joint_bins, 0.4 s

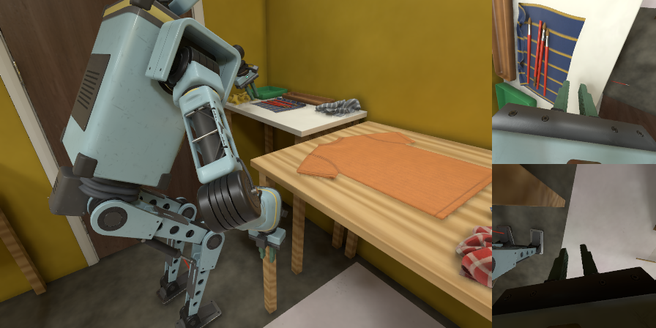R joints 1 51 -24 110 27 -58 16, 195 -367 462, 1 1 -100, 34 -94 0, 24. L joints 104 33 -66 107 57 -93 -31, 580 126 868, 42 -8 -91, -90 9 -42, 19. Torso joints 322. Base. Camera -227 -842 1127, 54 72 -44, 78 -62 -6

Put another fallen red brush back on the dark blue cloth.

128 128 128 128 128 128 128 56 119 127 123 182 122 100 177 43 128 128 128 128
